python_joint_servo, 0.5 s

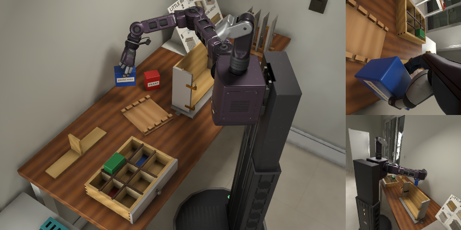R joints 83 79 -92 88 120 -58 -106, 483 -373 200, 45 -12 -89, -4 99 -16, 49, tips 13 8 105, 21 70 105, 6 70 105, -9 36 47, -18 35 43. Torso joints 775. Base. Camera 340 1072 1396, -4 -69 -72, -100 4 2
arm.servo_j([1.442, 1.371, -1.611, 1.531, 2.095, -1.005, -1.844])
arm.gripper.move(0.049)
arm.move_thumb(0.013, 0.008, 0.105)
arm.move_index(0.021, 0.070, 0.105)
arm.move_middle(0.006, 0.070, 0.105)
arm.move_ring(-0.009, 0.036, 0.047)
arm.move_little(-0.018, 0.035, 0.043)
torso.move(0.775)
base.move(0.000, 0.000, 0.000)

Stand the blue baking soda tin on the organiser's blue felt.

arm.servo_j([1.445, 1.368, -1.611, 1.533, 2.091, -1.005, -1.838])
arm.gripper.move(0.034)
arm.move_thumb(0.013, 0.023, 0.104)
arm.move_index(0.020, 0.062, 0.104)
arm.move_middle(0.005, 0.063, 0.103)
base.move(0.008, 0.014, 0.012)
